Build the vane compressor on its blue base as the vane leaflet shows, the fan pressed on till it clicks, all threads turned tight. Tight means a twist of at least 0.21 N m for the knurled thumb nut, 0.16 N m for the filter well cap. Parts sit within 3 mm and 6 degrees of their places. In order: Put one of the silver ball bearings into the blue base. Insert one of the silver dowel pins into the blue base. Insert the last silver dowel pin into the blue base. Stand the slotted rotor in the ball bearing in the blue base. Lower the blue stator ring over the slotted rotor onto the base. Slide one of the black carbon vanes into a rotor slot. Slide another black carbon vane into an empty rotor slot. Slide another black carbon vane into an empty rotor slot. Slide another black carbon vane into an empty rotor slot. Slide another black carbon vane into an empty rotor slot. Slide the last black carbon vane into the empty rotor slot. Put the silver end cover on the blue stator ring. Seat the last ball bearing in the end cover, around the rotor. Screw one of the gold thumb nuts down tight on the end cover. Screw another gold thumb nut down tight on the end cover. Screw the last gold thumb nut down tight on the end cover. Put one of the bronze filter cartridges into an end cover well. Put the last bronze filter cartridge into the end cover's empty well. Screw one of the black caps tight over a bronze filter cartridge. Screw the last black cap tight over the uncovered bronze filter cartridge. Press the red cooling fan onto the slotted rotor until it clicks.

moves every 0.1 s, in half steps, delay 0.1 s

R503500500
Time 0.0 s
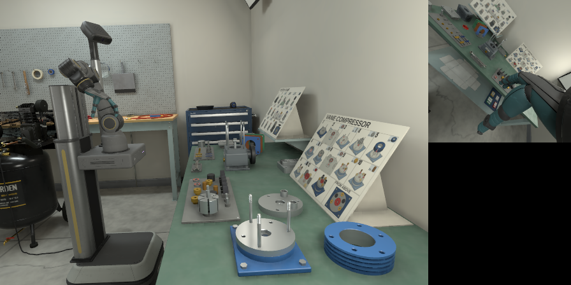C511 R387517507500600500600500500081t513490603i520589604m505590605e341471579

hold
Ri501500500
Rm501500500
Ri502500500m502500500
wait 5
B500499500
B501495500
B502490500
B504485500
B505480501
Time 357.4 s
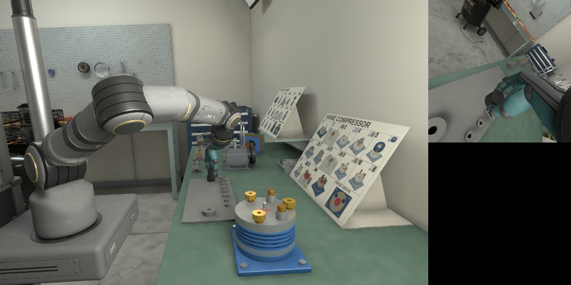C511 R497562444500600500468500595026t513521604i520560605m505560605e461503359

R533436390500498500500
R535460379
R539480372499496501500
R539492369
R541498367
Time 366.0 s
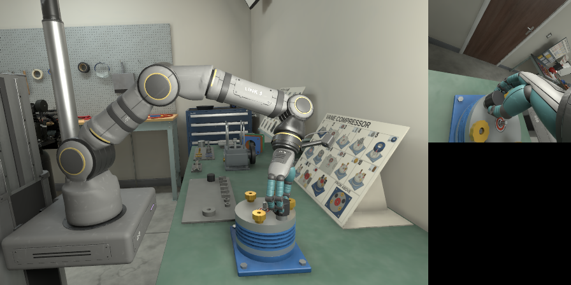C511 R534558371502600497436499423027t511520605i520559605m506559605e473495391

R500500500500518503500t500499500i500500499m501500500
R499500499500504503500i500501500m501501500
R500500500500490503500t500498500i500502500m500502500
R500502500500450500500t500498500i500502500m500502499e473458499
R500500500501406499500t500496500i500504500m500504500
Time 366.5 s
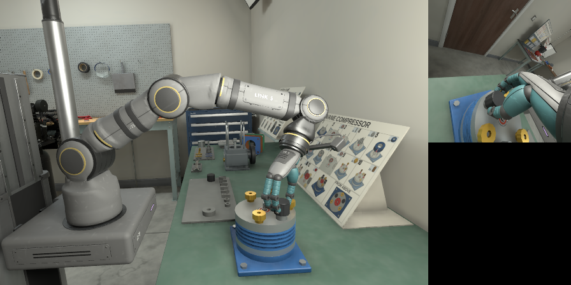C511 R534558371500600497419498442030t511518605i520560604m506560605e476500391

R499498499501368499500t501494500i500504500m500504500
R497496500500350500500t502496500i500503501
R497498500500344500500
R499498501501344501500t501500500
R497500500501344501500
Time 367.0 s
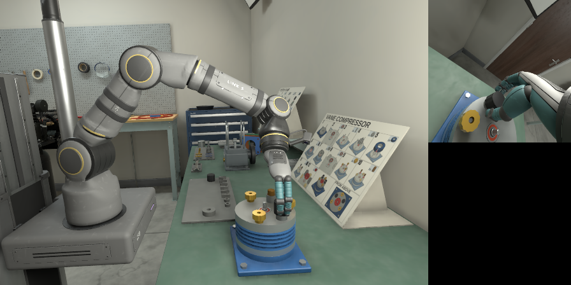C511 R534558371502600498491498400040t512512605i520565605m506565605e460482391

R499500501501344501500i500501500
R497500500500356500500
R499498501500374500500e445484467
R501498499501390499500
R503500497501398499500
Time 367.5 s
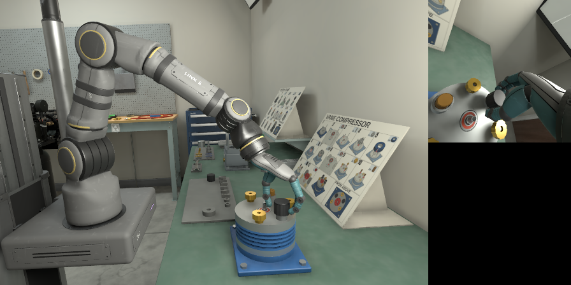C511 R533558372500600500583500444040t512513605i520566605m506565605e442472389

R504500496501398499500
R504496496501394499500
R506490497504382498500
R506486497504366498500
R506488494504354498500
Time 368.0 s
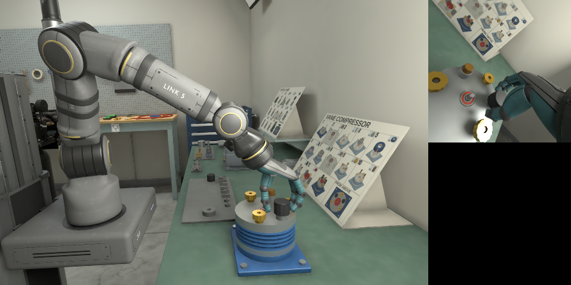C511 R533559372499600499600501509040t512513605i520566605m506565605e437479365

R503492494504346498500
R500498494503344500500
R500502497504344501500t500502500i500499500
R500504497501344501500t500506500i500495500m500496501
R500504500502344504500
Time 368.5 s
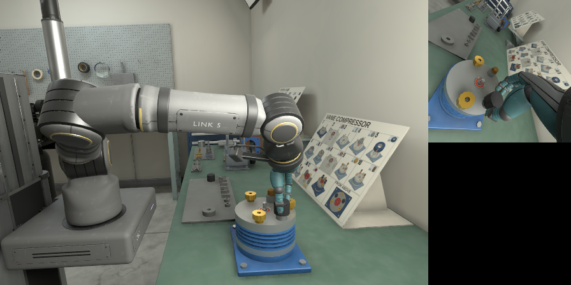C511 R534557371501600498542501591040t512513605i520566605m506565605e450507346

R497502503502378504500t500505500i500495500m500495500
R496502504502428504500t500505500m500494500
R494500500t500505500i500500499m500494500
Rt500500499i500501500m500495500
Rt501505499i500498500m500499499
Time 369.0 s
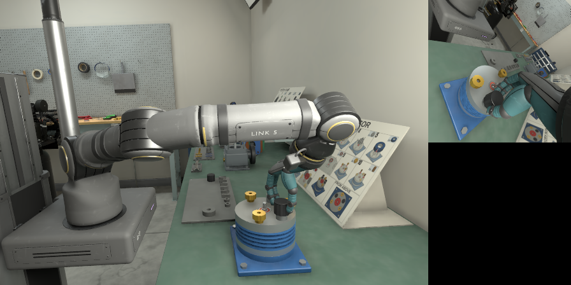C511 R534558371501600500457500590029t512518605i520561605m506559606e470516359

Rt501510498i500495500m500496498
R499500499499514501500t502516496i499492498m499494497
R500500500500558500500e448490448
R500500500500606500500i499494499m500493498
R499498499500640500500
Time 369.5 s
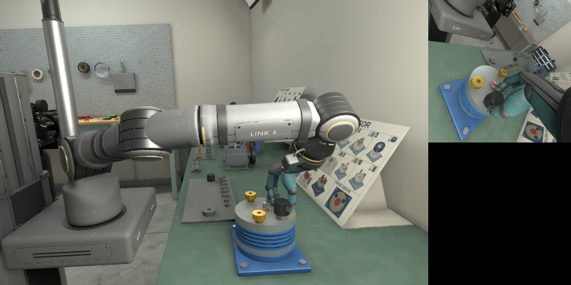C511 R534558371500600499465501594026t512520604i520559605m505558605e468516357

R500498500503654500500i499493499
R499498501503658500500
R499498501503658500500
R499500501501658499500
R499502501501654499500
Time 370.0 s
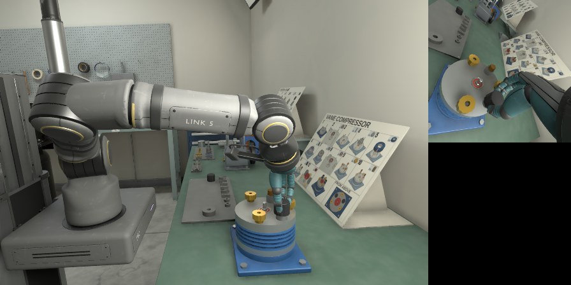C511 R534558371499600498563502577026t512520604i520559605m506558605e443500347

R499504501501640499500
R499504501501624499500
R497502500500614500500
R499500501499610499500
R500498500499610499500
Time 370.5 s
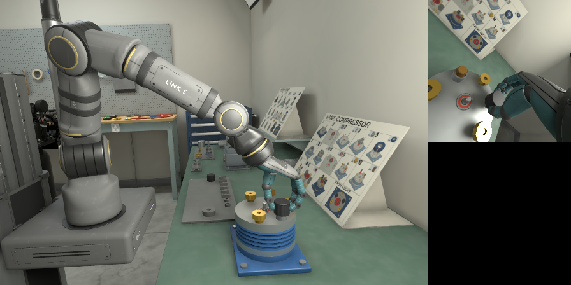C511 R534558371498600500600502491026t511520604i520559605m506558605e439475376

R500498500500616497500e531500557
R501498499499632499500t505514497
R501498499497646497500
R503498500496654499500
R503500500497658500500
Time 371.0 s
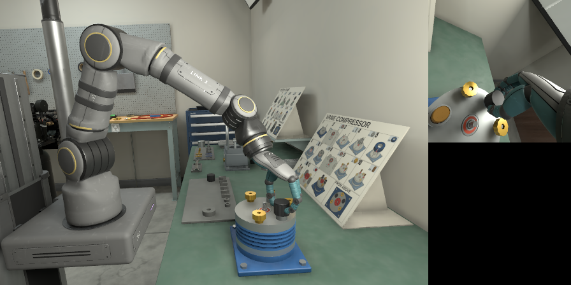C511 R533558371499600502566502425026t512520604i520559605m506559605e447474390

R503500500499658501500
R501500501499658501500
R500500500497658503500e606604496
R500500500497636503500
R500500500499594501500
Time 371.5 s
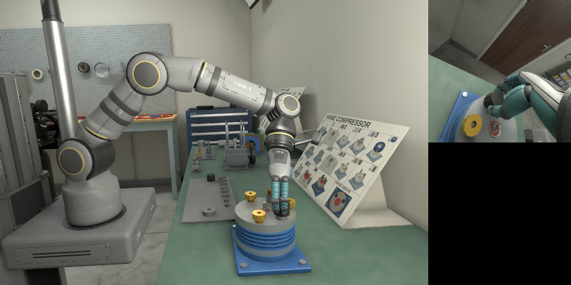C511 R534558371501600501451501413026t512519604i520558605m506558605e468489391

R500500500499552501500t502508499i499497500m500496499
R500498500500526500500t500501500i500499500m500499500
R501498499500510500500t500499500i500501500m500501500
R501498499500496500500t500499500i500501500m500502500
R501500499500466500500t500498500i500502500m500502500
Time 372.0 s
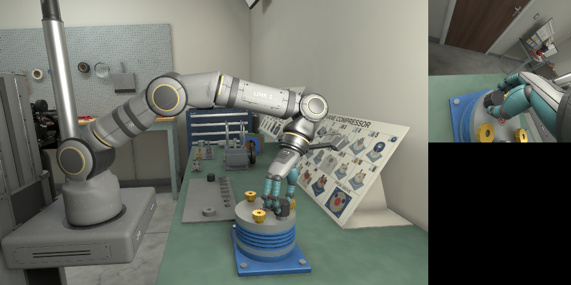C511 R534558371500600500418500442028t512518605i520559606m506559606e476499390

R500500500500420500500t500497500i500503500m500503500
R500500500500378500500t501495500i500505500m500506500
R499498501500354500500e405402501
R497498500500346500500
R497498500500344500500t500499500
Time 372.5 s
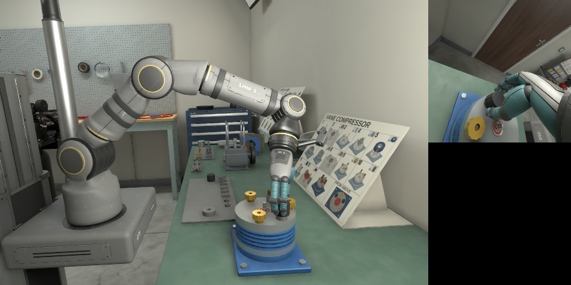C511 R534558371500600500463500407038t512514605i520564606m506565606e466487391

R499498501500344500500
R499500501500344500500m500499500
R499500501500352500500
R497500500501368499500
R501498499501382499500
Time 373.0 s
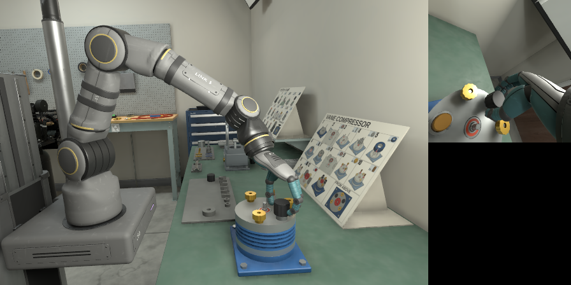C511 R533558372499600500567501426040t513513605i520565606m506566606e446474390

R503500497501392499500e470506427
R504500496501394499500
R504496496503392497500
R504492496506382497500
R506488497506366497500
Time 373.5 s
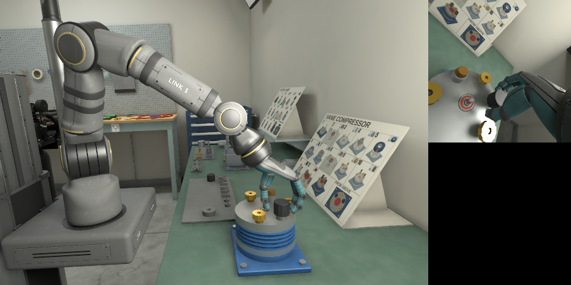C511 R533559372497600498600503499040t513513605i520565606m506565606e439475375

R506488494506354497500
R503492494504346498500
R501498496506344500500
R500502497504344501500t500501500i500499500m500499500
R500504497503344503500t500505500i500494500m500494500
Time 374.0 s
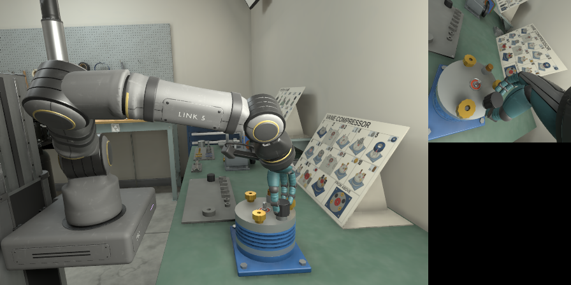C511 R534557371501600498553502585040t513513605i520565606m506565606e445501347

R499502499502344504500
R497502500502374504500t500505500i500494500m500494500
R496502502502424504500t500505500i500499500m500494500
R494502500502468504500t500505500m500500499
Rt500501499i500497499m500498499
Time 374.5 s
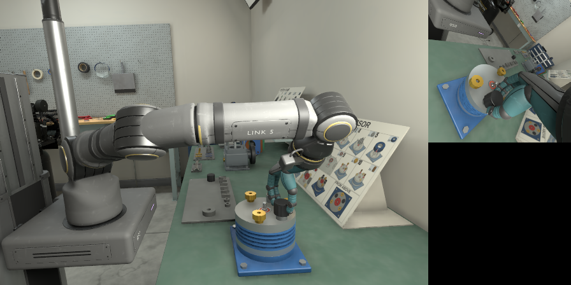C511 R534558371502600500460501592029t513518605i520561606m505559606e469515358

Rt501506499i499495499m500496499
R500500500t502511498i499492499m500492498
Rt502514497i499492499m500492498
hold
Rt501509498i500495499m500495498
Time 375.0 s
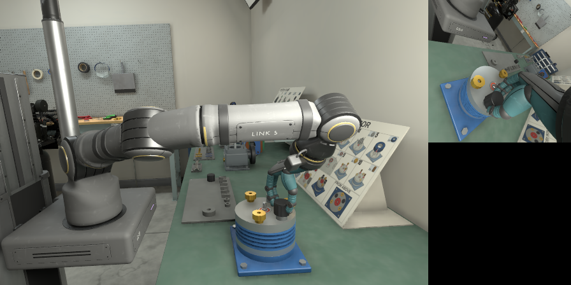C511 R534558371500600500457500590027t512519605i520558606m505558606e471516359

R499500499500512500500
R499500499500554500500e451486450
R500500497500602500500
R500498497500638500500t502511498m500494499
R500498500500654500500t502512497i498494498m499493498
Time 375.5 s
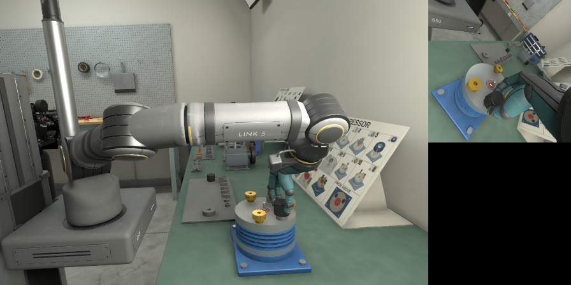C511 R534558371500600499489501599027t512519604i521558606m506559605e465514354

R500498500501658499500t502513497i498493498m499492497
R499500501501658499500t502513497e384386517
R499500501501658499500m500493498
R499502501503654500500
R497502500501638499500
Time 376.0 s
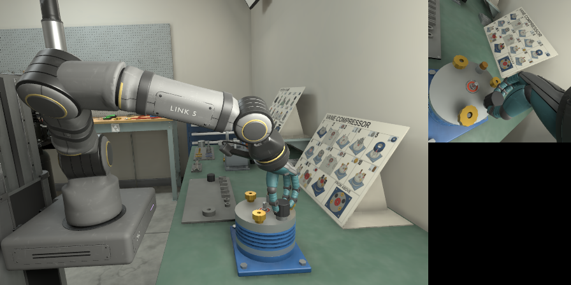C511 R534558371499600498578502563026t512519604i520558605m505558605e440494350

R499504499501622499500
R499502499499612499500
R499500499499608499500
R499498501499606499500
R500498500500608497500
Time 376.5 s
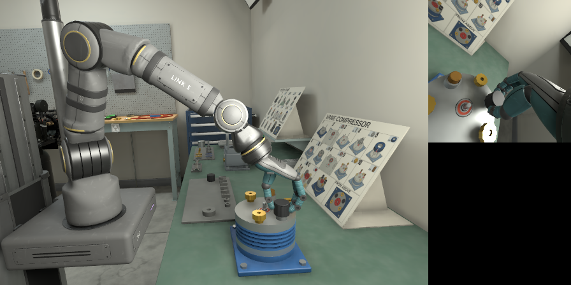C511 R534559371498600500598502478026t511519604i520558605m505558605e440473382

R500498500499624499500
R501498499499640499500
R501498499496652499500e585538512
R500498500496656499500
R500500500496658502500
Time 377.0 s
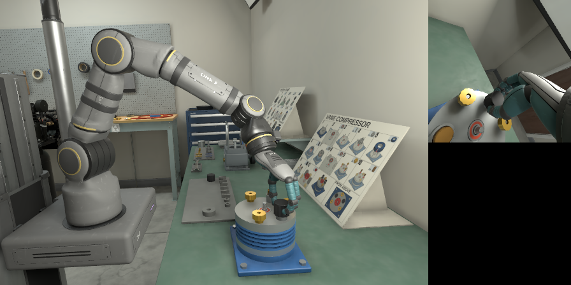C511 R534558371500600502534502406026t512519604i520558605m505558606e450475392

R500500500499658501500
R500500500499658501500
R500500500499646501500t504514497
R500500503499608501500
R500500500500564503500t503510498i499496499m500495498
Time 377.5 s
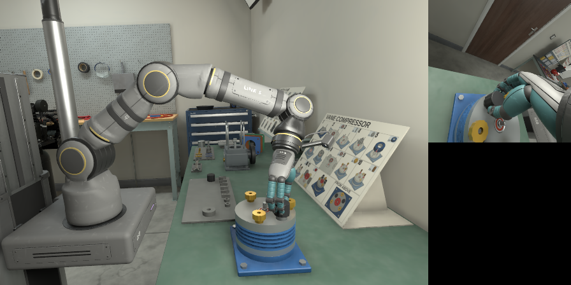C511 R534558371501600500432501427026t512519604i520558605m505558606e471492392

R500498500500530503500t501503500i500499500m500498500
Rt499499500i500501500m500501500
R500498500500498500500t499498500i500501500m500501500
R500500500500478500500t500498500i500502500m500502500
R500500500501434499500t500498500i500502500m500502500e462448502
